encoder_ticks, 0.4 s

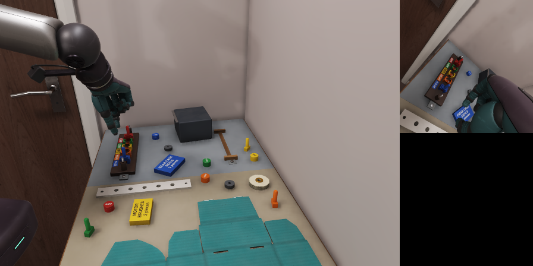R joints 47 -12 80 113 52 59 -96, 286 322 176, 14 1 -99, -24 97 -2, 12, tips 15 28 124, 15 65 126, 6 43 74, -10 40 66, -22 39 60. Torso joints 599. Base. Camera 605 -289 483, -16 88 -45, 99 17 -3
2581,1910,2960,3331,2637,2716,957,12,15,28,124,15,65,126,6,43,74,-10,40,66,-22,39,60,599,0,0,2048

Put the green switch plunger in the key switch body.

2390,1914,2689,3374,2605,2755,904,11,15,27,124,15,65,126,6,43,74,-10,40,66,-21,40,59,599,0,0,2048
